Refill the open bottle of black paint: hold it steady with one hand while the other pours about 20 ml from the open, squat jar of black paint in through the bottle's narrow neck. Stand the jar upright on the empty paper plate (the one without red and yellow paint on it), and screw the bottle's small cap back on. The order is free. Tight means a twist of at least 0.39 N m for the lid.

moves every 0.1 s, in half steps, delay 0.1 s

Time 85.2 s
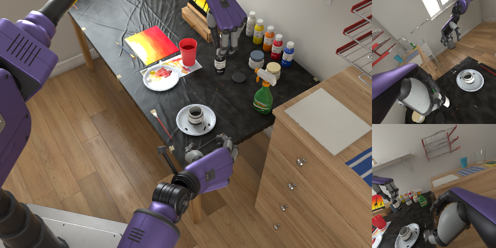C553 R504784437490558581599497515073t526532718i541632719m511631720r483570615l463568604e412744269 L526774556498600498448501585018t526441717i542395720m511399718r482424598l461427589e393697592

L520514564503468497500
L522520565503470497500
L520528564504474498500
L517536561506478497500
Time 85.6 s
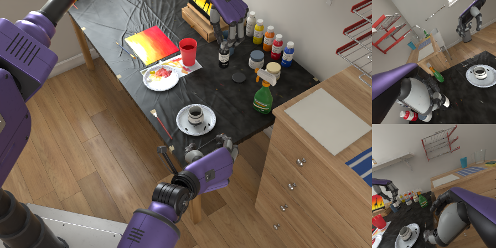C553 R504784437490558581599497515073t526532718i541632719m511631720r483570615l463568604e412744269 L531778570498600498429500570018t526441717i542395720m511399718r482424598l461427589e390699594

L515542554504482496500
L512548549503484497500
L509546538503488497500
L507542528504490496500
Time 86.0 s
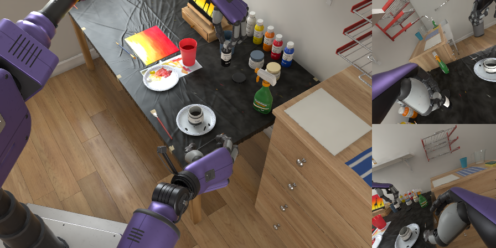C553 R504783437490558581599497515073t526532718i541632719m511631720r483570615l463568604e412744269 L535788582498600498420500560018t526441717i542395720m511399718r482424598l461427589e392700593

L504532517
L499524507i496520493m500504498
L497514500503498497500
L497506497
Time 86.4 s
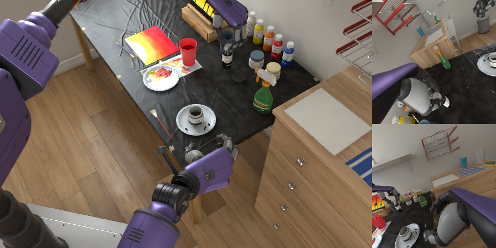C553 R504784437490558581599497515073t526532718i541632719m511631720r483570615l463568604e412744269 L536796586499600499418500557018t526441717i541395720m511398718r482424598l461427589e393702593

L496500499
hold
hold
hold
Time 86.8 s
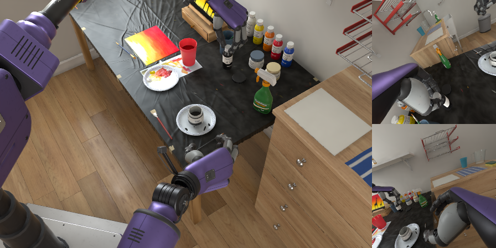C553 R504784437490558581599497515073t526532718i541632719m511631720r483570615l463568604e412744269 L537797585500600499417500556018t526441717i541395720m511398718r482424598l461427589e393702593

hold
hold
L494494500
L493492499
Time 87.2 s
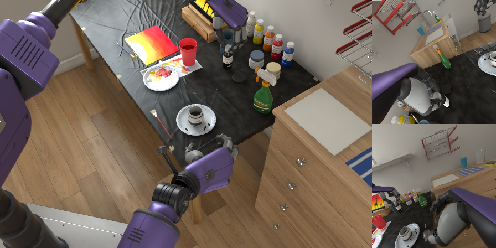C553 R504784437490558581599497515073t526532718i541632719m511631720r483570615l463568604e412744269 L537797585500600499417500556018t526441717i541395720m511398718r482424598l461427589e393702593

hold
hold
hold
hold
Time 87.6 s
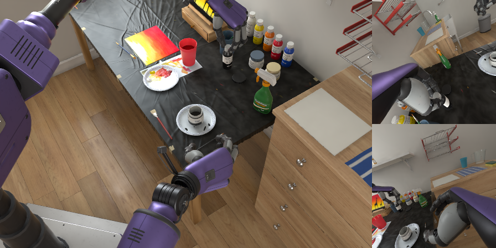C553 R504784437490558581599497515073t526532718i541632719m511631720r483570615l463568604e412744269 L536797585500600499417500556018t526441717i541395720m511398718r482424598l461427589e392702593

L496500502
L496502502
L496506502
L496506502
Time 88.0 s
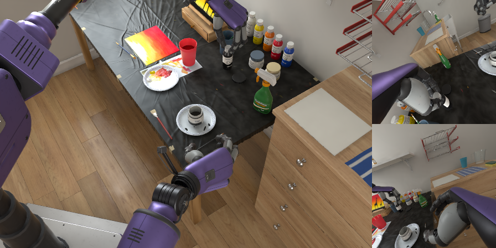C553 R504784437490558581599497515073t526532718i541632719m511631720r483570615l463568604e412744269 L537798585500600499417500556018t526441717i541395720m511398718r482424598l461427589e393702593

L496506502
L496504502m501503499
L496504502
L496506502
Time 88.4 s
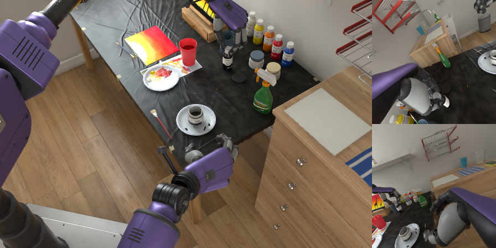C553 R504784437490558581599497515073t526532718i541632719m511631720r483570615l463568604e412744269 L537800586500600499418500557018t526441717i541395720m511398718r482424598l461427589e394702593

L496506499
L494506500
R497498500 L494498500
hold
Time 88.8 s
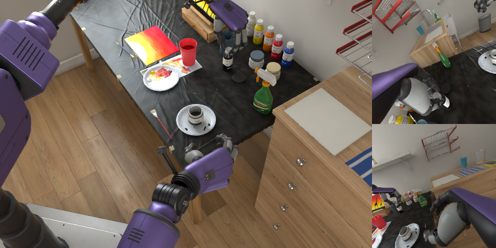C553 R504783437490558581599497515073t526532718i541632719m511631720r483570615l463568604e412744269 L537801586500600499417500556018t526441717i541395720m511398718r482424598l461427589e394703592

hold
hold
hold
hold
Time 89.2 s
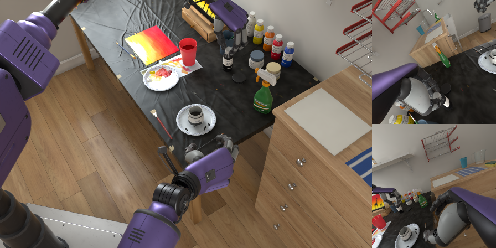C553 R504783437490558581599497515073t526532718i541632719m511631720r483570615l463568604e412744269 L537801586500600499417500556018t526441717i541395720m511398718r482424598l461427589e394703592

L492498500t503485496i498514495m500502499
L492498500501502501500t501497499i499503499m500501500l500500501
Lt500501500i500499500m500499500l500500501
Lt500502500i499498500m500497500l501500500
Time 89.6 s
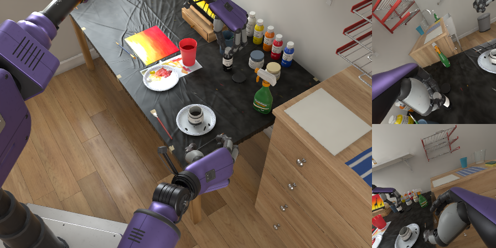C553 R504783437490558581599497515073t526532718i541632719m511631720r483570615l463568604e412744269 L537801586500600500418500557020t526442717i542394720m511398718r482424598l461427589e394703592

Lt500503500i499497500m500496500l501500500
Lt500505500i499494500m500493501r500501502l501501501
Lt500513500i500489500m500486501r500504506l501503505
Lt500509500i500490499r500506508l502505507
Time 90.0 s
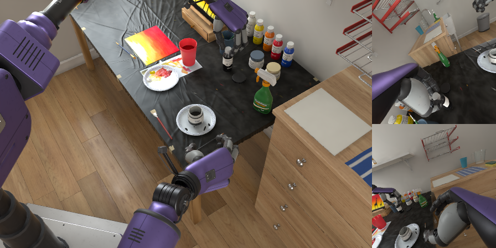C553 R504783437490558581599497515073t526532718i541632719m511631720r483570615l463568604e412744269 L537801586499600500418500557031t526447717i541389720m511391719r483425599l461428590e395702592

Li500495499m500493500r500503510l501502509
Lt501500500r500501506l501501505
L494494500t501505500i500496500m500496500r500502505l501500503
L494490500t501508500i500493500m500493500r500500504l501500503
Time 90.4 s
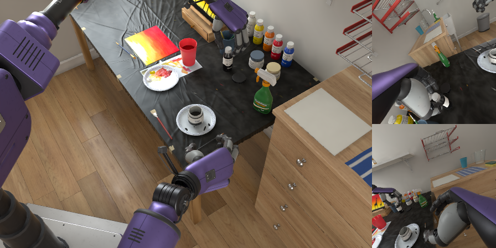C553 R504783437490558581599497515073t526532718i541632719m511631720r483570615l463568604e412744269 L537801586499600500418500557047t526455717i541381719m511381719r483430610l462431599e395702592

L494484500t500507500r500500504l501500503
L494476500r500499503l501500503
L493466499501500499500m500499500r500499503l501500503
L486458495501500496500
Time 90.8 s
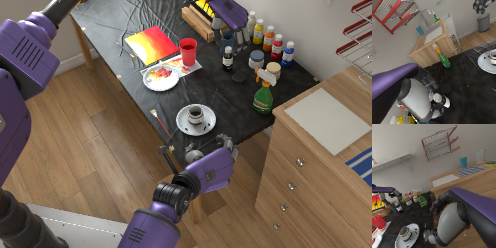C553 R504783437490558581599497515073t526532718i541632719m511631720r483570615l463568604e412744269 L537798586500600500418500557061t526462717i541375719m511375719r483430614l463432603e394702592

L474452490503500494500l500500501
L461446484504500493500e465522517
L452444478505500488500
R494498500 L443450473508502485500
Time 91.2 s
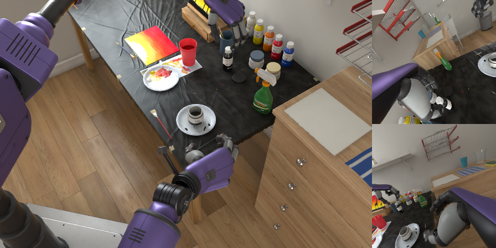C553 R504783437489558581599497515073t526532718i541632719m511631720r483570615l463568604e412744269 L533788583506600504417503556062t526462717i541374719m511374719r483429616l463432604e383707597

L439458469508504485500
L436462466506504487500e448550510
L433466464506504487500e449546505
L437472465506504487500e459530503
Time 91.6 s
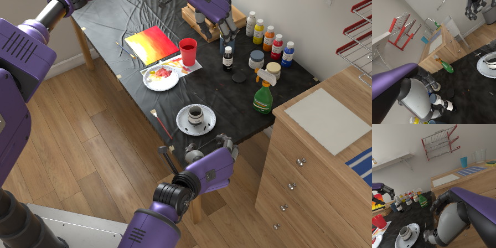C553 R504783437489558581599497515073t526532718i541632719m511631720r483570615l463568604e412744269 L522778578521597512418511556062t526462717i541374719m511374719r483429616l463432604e363729602

L449476470505504491500e477516501
L465486479503504497500
L480490487500504500500
L487496494
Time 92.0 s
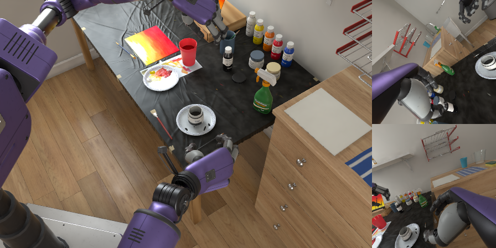C553 R504783437489558581599497515073t526532718i541632719m511631720r483570615l463568604e412744269 L513773573531593517419516557062t526462717i541374719m511374719r483429616l463432604e350741602

L493498496
hold
hold
hold
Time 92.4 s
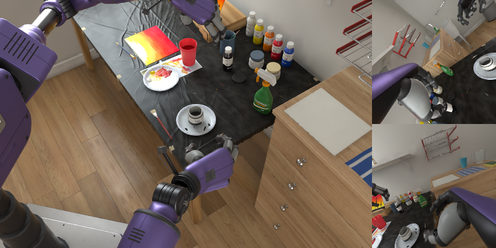C553 R504783437490558581599497515073t526532718i541632719m511631720r483570615l463568604e412744269 L512772573530594516420516558062t526462717i541374719m511374719r483429616l463432604e350742602

hold
hold
L499500499
hold
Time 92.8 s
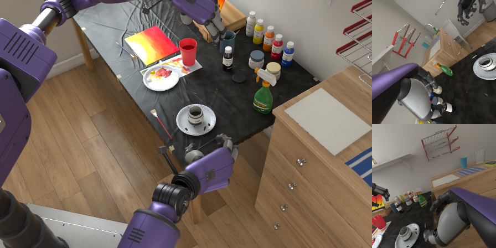C553 R504783437490558581599497515073t526532718i541632719m511631720r483570615l463568604e412744269 L512773573530594516420515558062t526462717i541374719m511374719r483429616l463432604e350741602

L499500499
hold
hold
hold
